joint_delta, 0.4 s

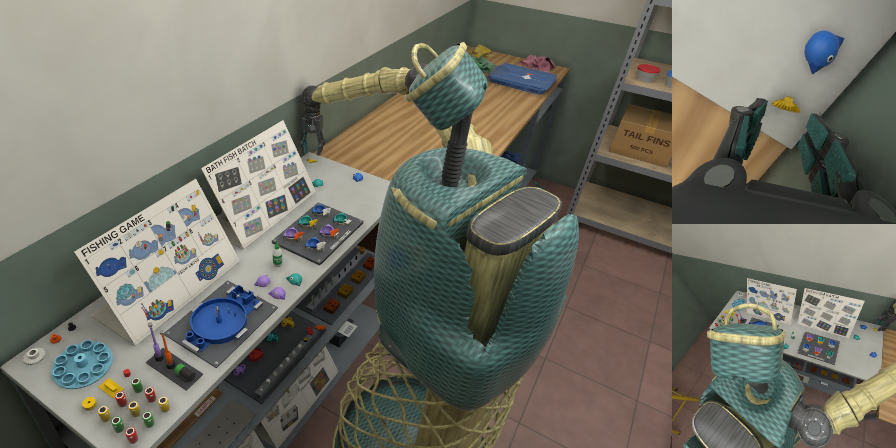R joints 107 31 45 63 -58 -67 76, 951 -340 55, 0 0 -100, 83 55 0, 54. Torso joints 622. Camera -512 903 1137, 57 -55 -61, -67 -74 3

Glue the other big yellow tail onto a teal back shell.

R488497496493501512495500
